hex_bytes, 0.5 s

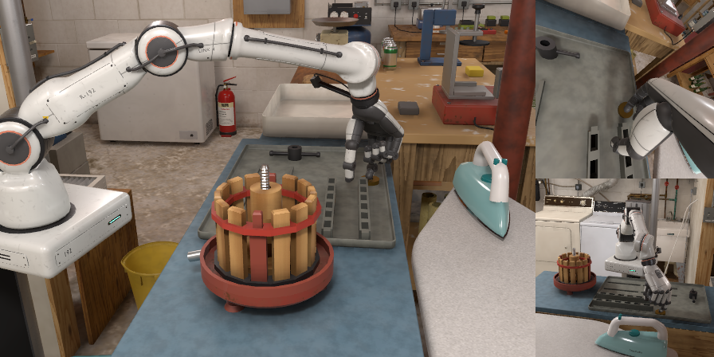R 216 498 1237, -17 97 -19, 65 26 72, 44, tips 21 21 175, 21 112 177, 9 62 106, -14 57 94, -31 55 85. Base. Camera 538, -1 38 93, 100 2 0

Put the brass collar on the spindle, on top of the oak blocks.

90184F7A07EC80A80AAB2800800800800800800800800800800800800800800800800800800
